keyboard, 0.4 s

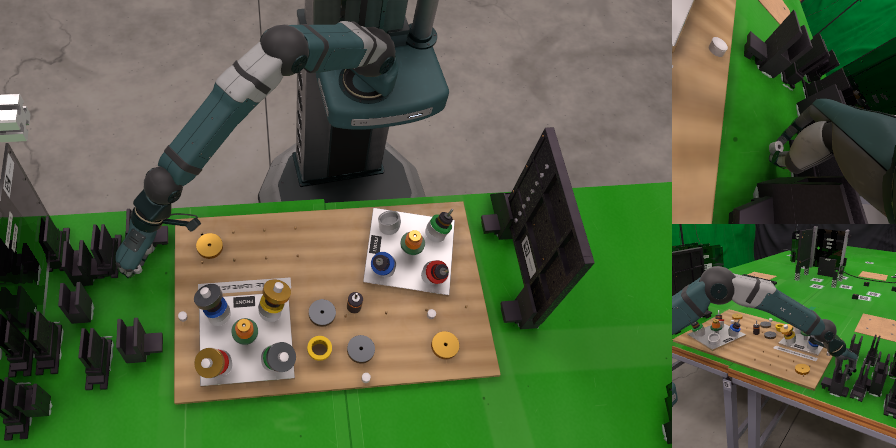R -356 1432 660, -16 98 9, -54 -1 -84, 4, tips 15 33 124, 16 60 126, 6 44 68. Base. Camera 1448, 5 88 48, 100 -6 0

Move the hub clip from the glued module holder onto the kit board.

> r12 x4 thumb 0 1 0 index 0 -1 0 middle 0 1 -2
